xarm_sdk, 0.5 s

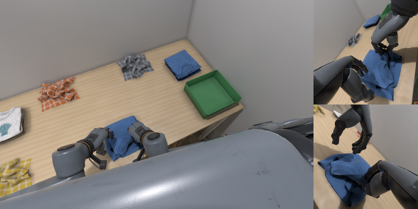R 306 23 54, 8 1 -100, 89 45 8, 0, tips 18 47 120, 25 61 124, 6 59 124, -13 56 121. L 297 158 86, -9 2 -100, -91 41 9, 50, tips 17 -13 123, 27 -80 125, 6 -80 125, -16 -80 121. Base. Camera 111 -17 720, 44 -12 -89, -26 -96 0
right.set_servo_cartesian([306.2, 22.8, 53.6, 175.6, 1.8, 117.0])
right.set_gripper_position(0)
right.move_thumb(17.6, 46.9, 119.8)
right.move_index(24.8, 61.1, 123.9)
right.move_middle(5.6, 58.7, 123.8)
right.move_ring(-13.4, 55.9, 120.8)
left.set_servo_cartesian([297.0, 158.0, 85.5, 175.0, -0.9, -114.0])
left.set_gripper_position(446)
left.move_thumb(16.8, -13.2, 123.3)
left.move_index(26.6, -80.1, 124.5)
left.move_middle(5.6, -80.0, 124.6)
left.move_ring(-15.6, -80.4, 121.2)
base.move(0.0, 0.0, 0.0)

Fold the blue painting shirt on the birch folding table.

right.set_servo_cartesian([299.2, 21.9, 34.7, 173.6, 0.6, 118.1])
right.move_thumb(20.2, 61.6, 112.5)
right.move_index(23.8, 49.3, 119.8)
right.move_middle(5.6, 51.7, 120.7)
right.move_ring(-13.5, 55.8, 120.8)
left.set_servo_cartesian([295.5, 166.8, 86.1, 172.8, -0.4, -106.7])
left.set_gripper_position(445)
left.move_thumb(16.9, -12.6, 123.5)
left.move_index(27.1, -81.1, 124.9)
left.move_ring(-16.0, -80.7, 120.8)
